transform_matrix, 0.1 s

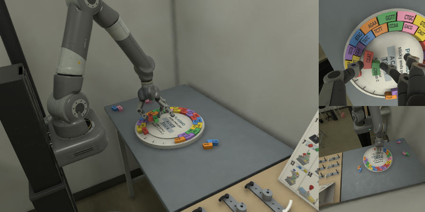R 453 143 81, 4 -1 -100, 95 -31 4, 43, tips 0 -35 176, 30 96 176, 0 32 178, -30 103 173. Base. Camera 25 -889 720, 37 80 -47, 88 -46 -9
matrix: 0.311 0.950 0.037 0.453 0.950 -0.311 -0.006 0.143 0.006 0.037 -0.999 0.081; gripper: 0.043; thumb: 0.000 -0.035 0.176; index: 0.030 0.096 0.176; middle: 0.000 0.032 0.178; ring: -0.030 0.103 0.173
base: 0.000 0.000 0.000

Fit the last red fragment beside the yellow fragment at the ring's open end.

matrix: 0.082 0.996 0.030 0.414 0.997 -0.082 -0.004 0.106 -0.001 0.030 -1.000 0.079; gripper: 0.029; thumb: 0.000 -0.024 0.174; index: 0.030 0.095 0.177; middle: 0.000 0.016 0.174; ring: -0.030 0.104 0.173
